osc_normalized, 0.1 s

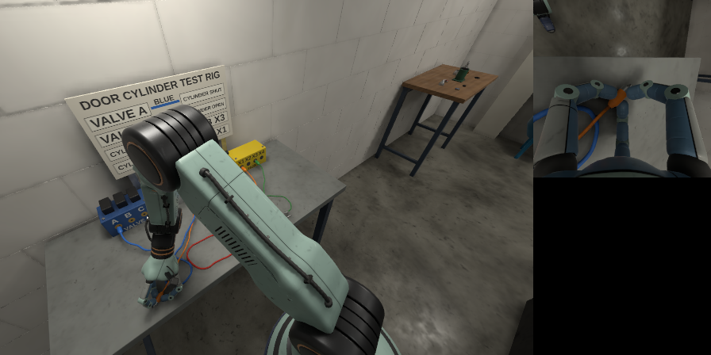R 409 155 8, -18 54 -82, 70 66 29, 15, tips 0 -16 133, 13 8 132, -13 8 133. Base. Camera 19 143 704, 44 -59 -68, -80 -59 0

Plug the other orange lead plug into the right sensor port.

[0.000, 0.000, 0.018, 0.000, 0.000, 0.000, 0.92, 0.000, 0.007, -0.004, 0.000, 0.000, 0.000, 0.000, 0.000, 0.000, 0.000, 0.000, 0.000]
